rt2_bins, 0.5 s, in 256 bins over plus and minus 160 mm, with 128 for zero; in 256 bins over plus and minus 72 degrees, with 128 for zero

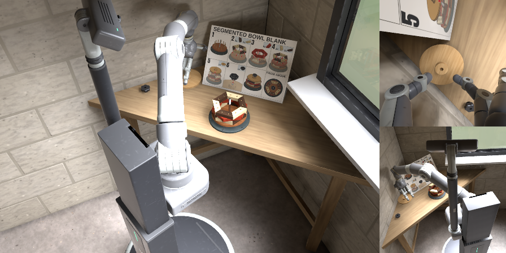R 514 536 86, -4 5 -100, -81 -58 1, 48, tips 0 -37 176, 30 125 157, 0 35 178, -30 125 157. Base. Camera -348 -732 1355, 37 55 -75, 79 -61 -6

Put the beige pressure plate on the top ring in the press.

0 129 131 113 128 128 128 172 128 128 128 128 128 128 128 128 128 128 128 128 128 128 128
